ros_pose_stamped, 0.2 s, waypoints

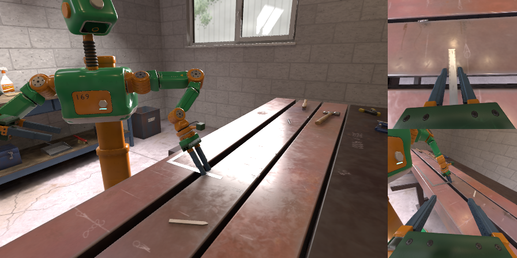R 336 -71 1064, -7 94 -32, 99 11 10, 80. L 281 398 865, 35 41 -84, 75 -66 0, 27. Camera 1017 242 1283, -94 15 -32, 16 99 -2
right_pose: {position: {x: 0.3363, y: -0.0714, z: 1.0641}, orientation: {x: -0.519, y: -0.626, z: -0.417, w: 0.406}}
right_gripper: {position: 0.0800}
left_pose: {position: {x: 0.2806, y: 0.3985, z: 0.8648}, orientation: {x: -0.874, y: -0.397, z: -0.256, w: 0.116}}
left_gripper: {position: 0.0269}

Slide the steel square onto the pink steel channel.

right_pose: {position: {x: 0.3367, y: -0.0707, z: 1.0641}, orientation: {x: -0.519, y: -0.626, z: -0.417, w: 0.405}}
left_pose: {position: {x: 0.2810, y: 0.3987, z: 0.8637}, orientation: {x: -0.874, y: -0.396, z: -0.255, w: 0.117}}
left_gripper: {position: 0.0363}
